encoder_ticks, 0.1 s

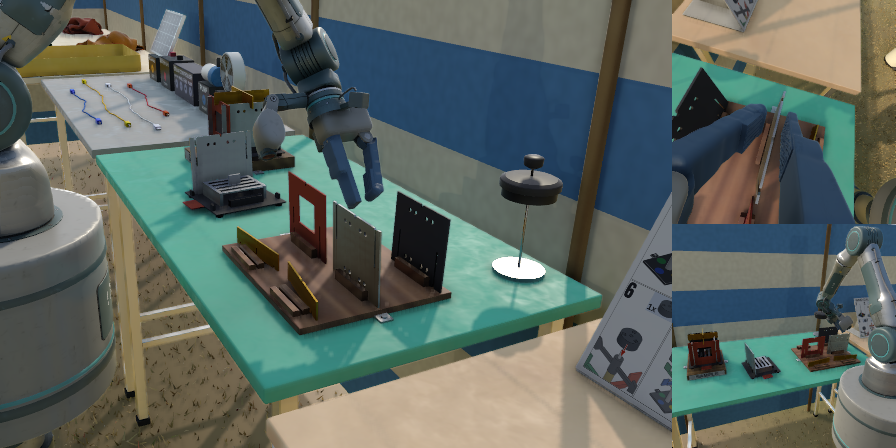R joints -10 31 115 122 -50 136, 543 -75 1023, 13 -63 -76, -99 -17 -2, 22. Torso joints 253. Camera 194 -995 1369, 30 88 -37, 95 -32 3
1937,2405,3356,3439,1482,3593,22,253

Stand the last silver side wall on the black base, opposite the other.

1938,2419,3356,3426,1493,3611,22,253
